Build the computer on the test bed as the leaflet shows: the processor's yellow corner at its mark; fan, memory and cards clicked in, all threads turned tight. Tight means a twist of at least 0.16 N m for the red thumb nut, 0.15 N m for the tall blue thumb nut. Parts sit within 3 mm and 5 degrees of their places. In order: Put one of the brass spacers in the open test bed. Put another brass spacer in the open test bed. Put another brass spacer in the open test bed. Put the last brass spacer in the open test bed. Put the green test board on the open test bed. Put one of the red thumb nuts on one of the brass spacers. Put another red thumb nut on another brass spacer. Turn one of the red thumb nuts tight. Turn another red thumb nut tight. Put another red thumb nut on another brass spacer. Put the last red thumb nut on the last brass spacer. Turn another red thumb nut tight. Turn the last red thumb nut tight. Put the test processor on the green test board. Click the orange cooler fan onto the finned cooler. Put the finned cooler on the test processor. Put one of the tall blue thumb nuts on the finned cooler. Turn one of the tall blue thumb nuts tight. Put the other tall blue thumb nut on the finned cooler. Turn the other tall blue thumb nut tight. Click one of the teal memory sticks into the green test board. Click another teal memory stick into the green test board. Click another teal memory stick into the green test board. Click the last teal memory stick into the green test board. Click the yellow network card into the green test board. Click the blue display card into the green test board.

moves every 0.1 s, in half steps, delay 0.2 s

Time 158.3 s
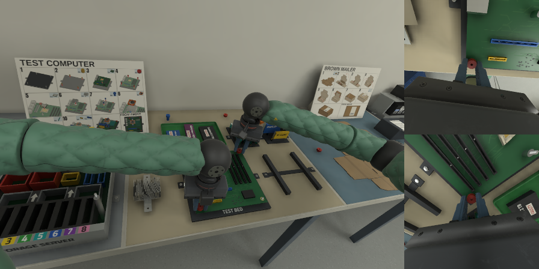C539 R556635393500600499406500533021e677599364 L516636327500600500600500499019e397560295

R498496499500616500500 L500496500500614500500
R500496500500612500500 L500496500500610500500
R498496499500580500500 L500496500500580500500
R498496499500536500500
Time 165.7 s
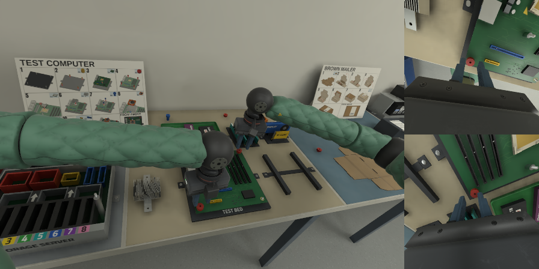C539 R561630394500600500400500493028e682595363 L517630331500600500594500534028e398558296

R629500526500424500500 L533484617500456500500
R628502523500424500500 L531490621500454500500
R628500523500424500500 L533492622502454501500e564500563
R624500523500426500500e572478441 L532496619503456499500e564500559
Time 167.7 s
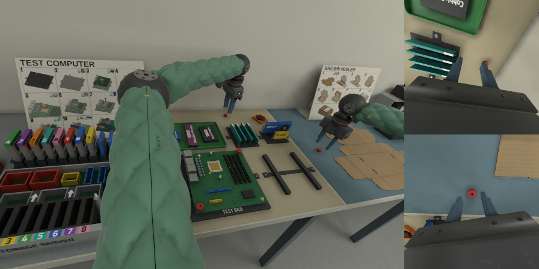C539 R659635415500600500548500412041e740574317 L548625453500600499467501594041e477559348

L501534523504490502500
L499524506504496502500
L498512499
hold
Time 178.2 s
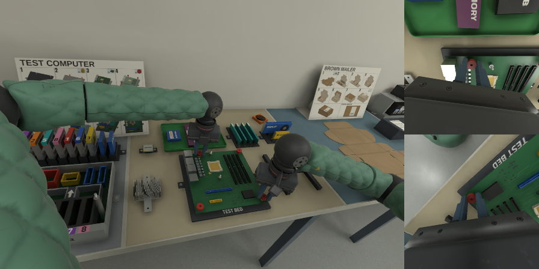C539 R569635340500600500403500524020e686624348 L515635383500600501599501490019e414554314

hold
hold
hold
hold
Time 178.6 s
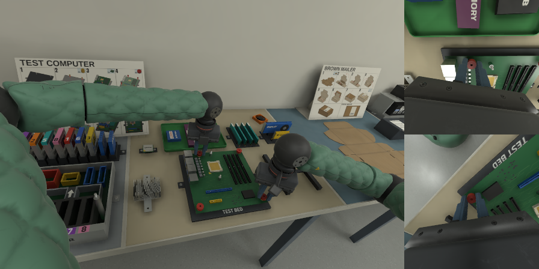C539 R569635340500600500403500526020e686624348 L515635383500600501600500500019e414554314

Re504488505
Re509474509
Re497508496
hold
Re503490504
R499498497
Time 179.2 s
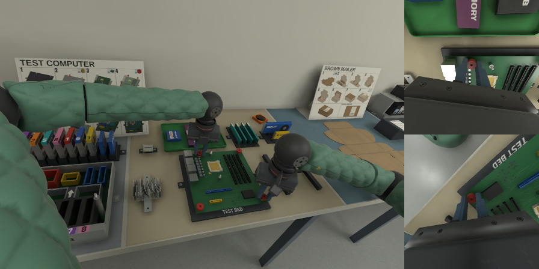C539 R569635340500600500403500525020e686622349 L515635383499600501600501500019e413554314

hold
hold
R499498497500500500510
R499498497500500500508
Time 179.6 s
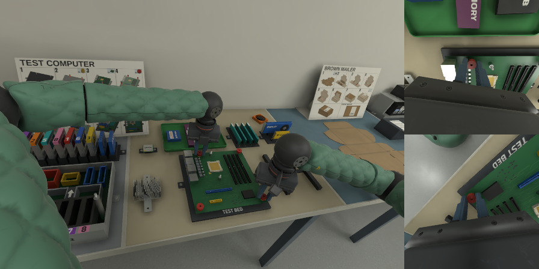C539 R569635340500600500403500525020e687621350 L515635383499600501600501500019e413554314

hold
hold
hold
hold
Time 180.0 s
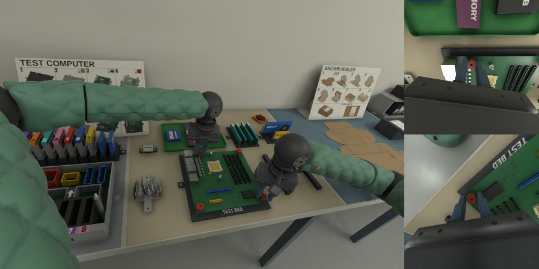C539 R569635340500600500403500525028e687621350 L515635383499600501600501500019e414554314

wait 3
Re509474509
Re516450517
Re518438521
Re515440519
Re513442518
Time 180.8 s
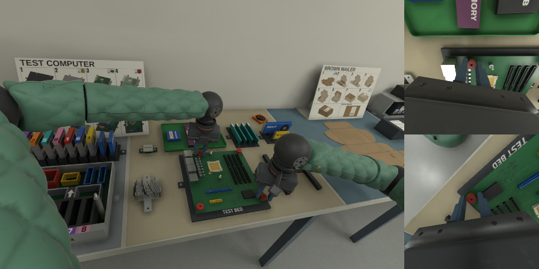C539 R569635340500600500403500525028e688616351 L515635383499600501600501500019e414554314

Re511442517
Re509442516
Re508442515
Re506442514
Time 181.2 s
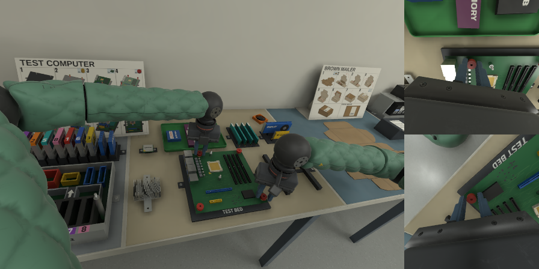C539 R569635340500600500403500525028e691603355 L515635383499600501600501500019e414554314

Re506442514
Re504442514
Re502442513
Re501444512
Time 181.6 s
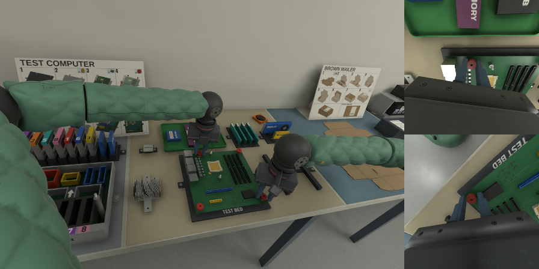C539 R569635340500600500403500525028e692591359 L515635383499600501600501500019e414554314

Re499446511
Re497446510
R501496498e494458506
Re498476504
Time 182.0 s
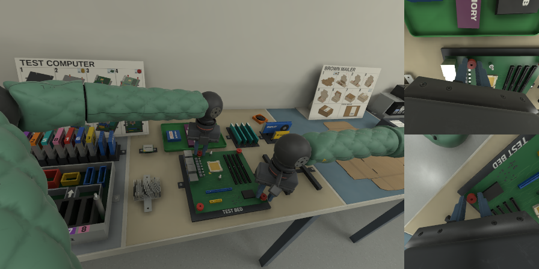C539 R569635340500600500403500525028e692578361 L515635383499600501600501500019e413554314

hold
hold
hold
R501498498500454500500 L501498498500454500510
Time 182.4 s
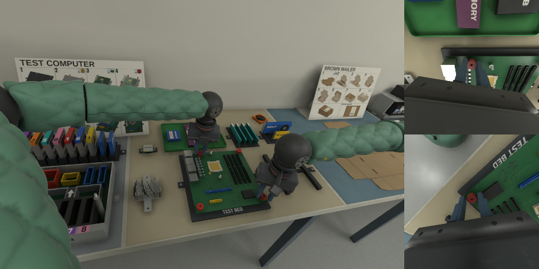C539 R569635340500600500403500525028e692572362 L515635383499600501600501500019e414554314

R501500498500408500500 L499498497499408497508e506510506
R501500498501384498500 L501498498499384497500
R499498497500382500500e498486504 L499496497500382500500
R499498497500384500500 L499498497500386500500
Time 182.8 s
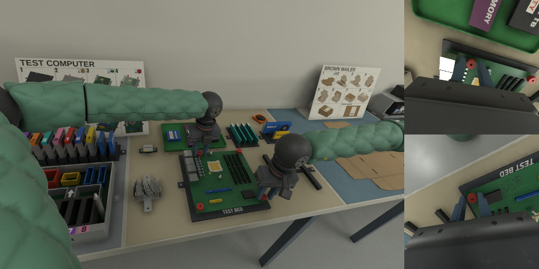C539 R569635340500600500401500484028e692571362 L516635383500600500591500541027e413555314

R499498497500384500500e496488503 L498496499502384501500e508506506
R499500497500384500500 L498498499500384500500
R498498499500382500500e496488503 L501496498500382500500e508502506
R499500497500382500500 L499500497500382500500
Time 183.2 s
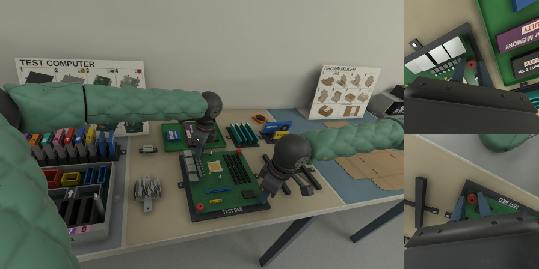C539 R569635340500600500445500416028e692568363 L516635383500600500532500595027e413556313

R499498497500382500500e494484503 L499496497500384500500
R501498498500382500500 L499498497500382500500e504510505
R500498500500384500500 L499496497500384500500
R499498497500382500500 L499496497500382500500e504508505
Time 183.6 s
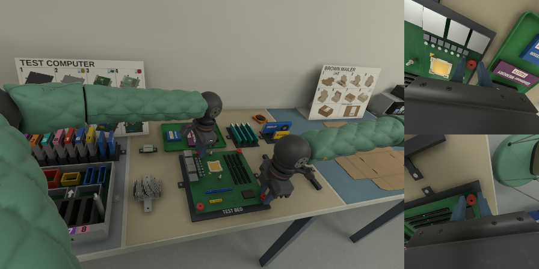C539 R569636340500600500526500403028e691565363 L516635383500600500452500588027e413556313

R499498497500382500500 L499498497500384500500
R499496497500384500500e496484503 L500496500500384500500e504502505
R499498497500384500500 L499498497500386500500
R498496499500382500500 L499496497500382500500
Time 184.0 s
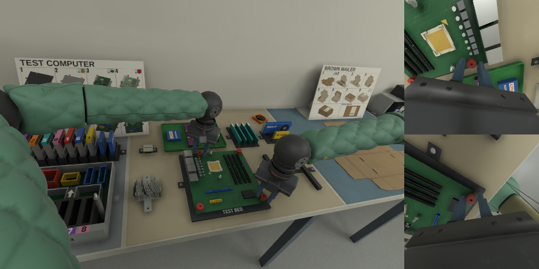C539 R569636340500600500589500454028e691562363 L516635383500600500403500523027e413556313

R498498499500382500500e496490503 L499498497500382500500e504510505
R499498497500382500500 L500498500500382500500
R499498497500384500500 L501496498502386501500e504504505
R501498498500380500500e495486502 L499498497500382500500
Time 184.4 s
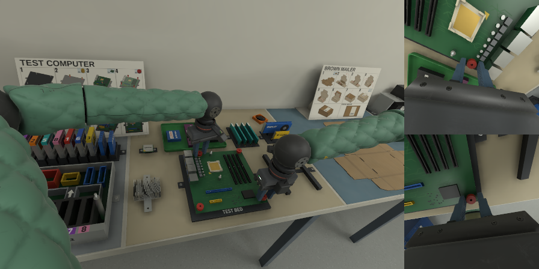C539 R569636340500600500594500535028e690559364 L515635383500600500417500444027e413556313

R501496498500384500500 L499496497500384500500
R499496497500384500500 L499496497500384500500
R499500497501390498489 L499500497500392500489
R498498499501428498500e495496504 L498498499500430500500
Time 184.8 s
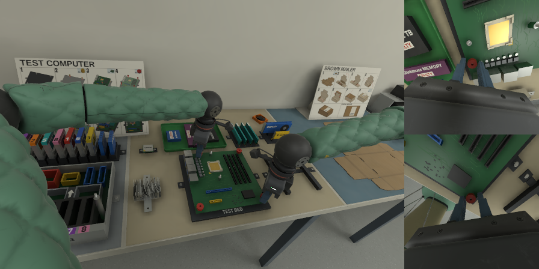C539 R569635340500600500537500593028e690556364 L516635383500600500486500401027e413556313

R498496499500472500500 L499498497500472500500e506500506
hold
hold
hold
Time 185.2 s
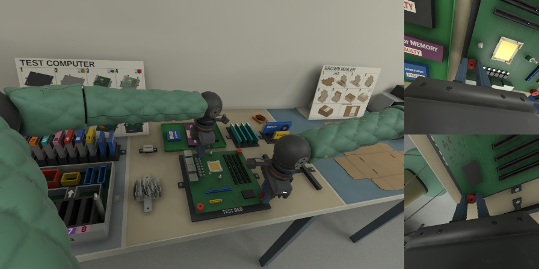C539 R569636340500600500495500600021e689555364 L516635383500600500528500404020e413557313

R499496497500508500494 L500496500502508501496
R499496497500546500500 L500496500502546501500
R499496497500586500500e500512500 L500496500500586500500
R498496499500608500500 L500496500500608500500
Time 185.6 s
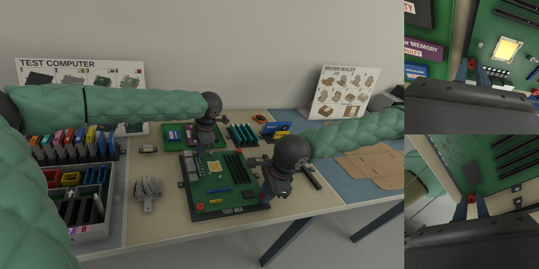C539 R569636340500600500500500600021e690555364 L516635383500600500522500403019e413556313

R498496499500612500500e500512500 L498496499501614498500e506502506
R500496500500616500500 L500496500501618498500
R500496500500616500500 L500496500500618500500e504500505
R500496500501614498500e502516501 L500496500502614501500
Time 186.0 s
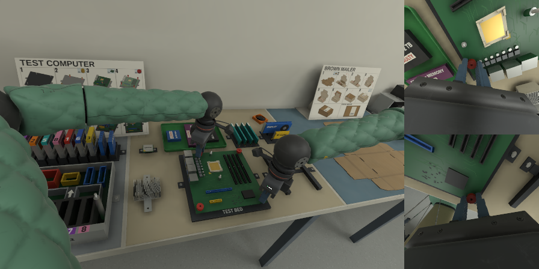C539 R569636340500600500570500572021e690557364 L516635383500600500449500414019e413557313

R502496501501614498500 L500496500502616501500
R502496501503614499500e504512500 L500496500500616500500
R502496501503614499500 L500496500500614500500
R502496501501616498500 L500496500500616500500e504502505
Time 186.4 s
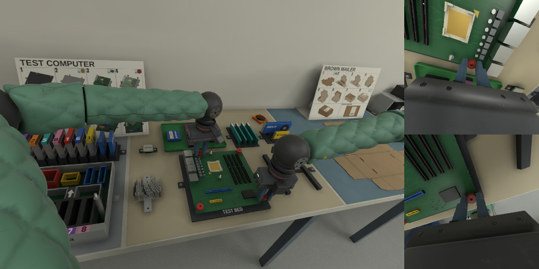C539 R569636340500600499600500499021e690560364 L515635383500600500402500478019e413556313

R504496502500616500500e504512497 L500496500500616500500
R504496502501612498500 L500496500501614498500
R504496500501614498500 L500496500501616498500e504506505
R501496498501614498500 L500496500503616499500
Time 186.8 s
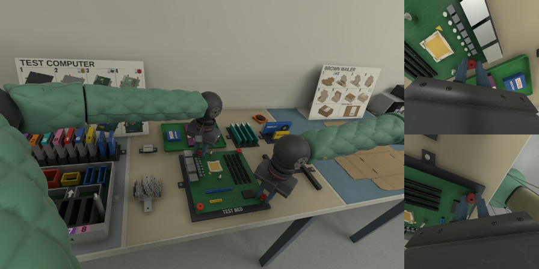C539 R569636340499600500567500426021e691563363 L515635383500600499417500556019e413556313

R501496498501614498500 L500496500502616501500e504498505
R501496498501616498500 L500496500500618500500
R501496498500612500500e501518498 L500496500500614500500e507504508
R501496498500612500500 L500496500500614500500
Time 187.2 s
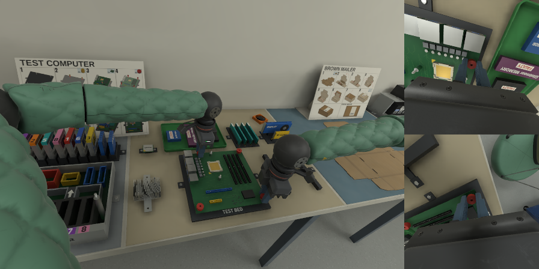C539 R569636340500600500492500400020e691566363 L515635383500600500485500599019e413555313

R501496498500614500500e501510498 L500496500501614498500e504502505
R501496498501616498500 L500496500501616498500
R501496498501616498500 L500496500503616499500e506506506
R501496498501614498500 L500496500502614501500
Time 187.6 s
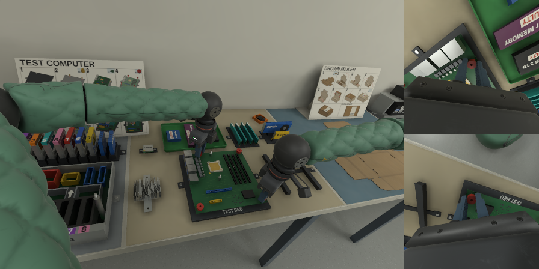C539 R569636340500600500422500437020e692569363 L515635383500600499562500579019e413555313

R503496499500614500500 L501496498502612501500e504500505
R503496499500614500500e502518496 L501496498500614500500
R503496499501616498500 L501496498500616500500
R503496499501614498500e498514499 L500496500500616500500e504508505
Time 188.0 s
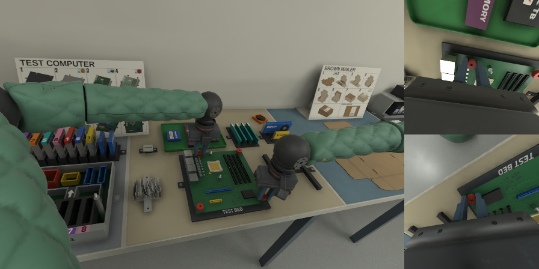C539 R569636340500600500401500514020e692572362 L515635383500600500600500509019e413555313

R503496499501616498500 L498496499501616498500
R503496499501596498500 L500496500501596498500e506504506
R503496499501552498500 L500496500500552500500
hold
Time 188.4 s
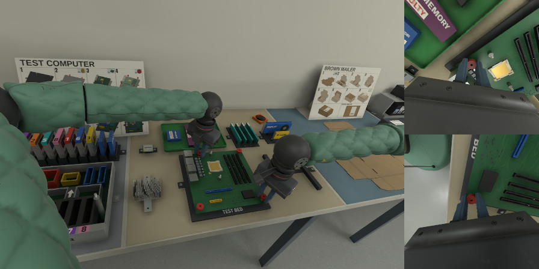C539 R569636340500600500442500581020e692576362 L516635383500600500575500434019e413555313

hold
R501498498500500500500
hold
hold
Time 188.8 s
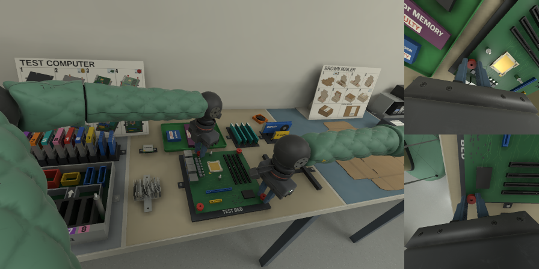C539 R569636340500600500454500589019e693577361 L516635383500600500565500424019e414554314

hold
R501498498500500500500
hold
hold
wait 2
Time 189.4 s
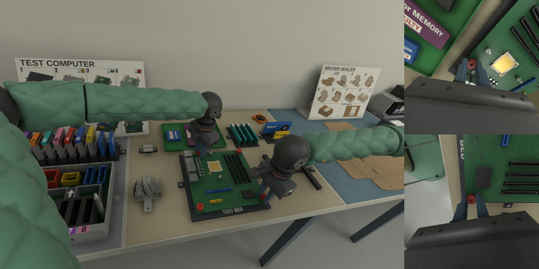C539 R569636340499600500455500589019e693577361 L516635383500600500565500424019e414554314

R501496498501456498510 L500496500502462501510
R503496499501416498509 L500496500502424501509
R503496499500396500500e496482503 L500496500502404501500e502506505
R502496496500392500500 L499496497500398500500
R499496497500386500500 L500496496500394500500e504504505
